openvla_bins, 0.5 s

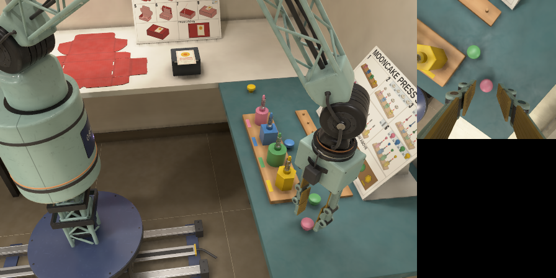R 264 194 920, 0 74 68, 61 54 -58, 52. Base. Camera 1627, 0 -74 -67

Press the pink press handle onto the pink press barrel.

128 133 133 128 128 128 75 128 128 128
